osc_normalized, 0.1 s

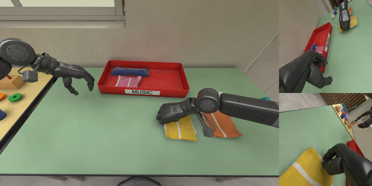R 410 -124 15, 21 4 -98, -5 100 3, 0, tips 16 44 121, 20 58 124, 4 57 124, -13 54 122, -28 56 110. L 479 242 162, 0 0 -100, -50 87 0, 42, tips 14 -19 124, 21 -75 125, 4 -75 126, -12 -76 122, -28 -78 109. Base. Head 0 40. Camera 141 1 512, 68 0 -74, 0 -100 0

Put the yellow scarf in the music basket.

[-0.005, -0.002, 0.007, 0.000, 0.000, 0.000, 1.00, 0.000, -0.018, 0.012, 0.000, 0.011, 0.006, 0.000, 0.000, 0.000, 0.000, 0.000, 0.000, 0.000, 0.007, 0.000, 0.000, 0.000, 0.000, 0.000, 0.000, 0.000, 0.13, 0.000, 0.000, 0.000, 0.000, 0.000, 0.000, 0.000, 0.000, 0.000, 0.000, 0.000, 0.000, 0.000, 0.000, 0.000, 0.000, 0.000, 0.000, 0.000, 0.000]
